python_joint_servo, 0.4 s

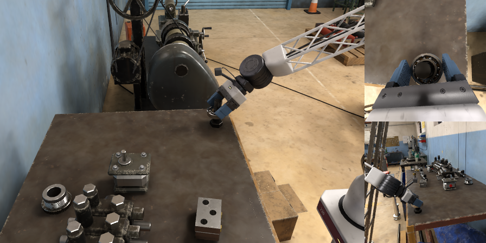R joints 20 -20 28 115 61 25 100, 658 -151 1138, 73 14 -67, 19 -98 0, 71. Camera 863 794 1737, -7 -82 -57, -100 8 1
arm.servo_j([0.341, -0.343, 0.490, 2.008, 1.064, 0.444, 1.746])
arm.gripper.move(0.071)

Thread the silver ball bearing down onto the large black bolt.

arm.servo_j([0.342, -0.355, 0.555, 2.001, 1.153, 0.423, 1.648])
arm.gripper.move(0.050)
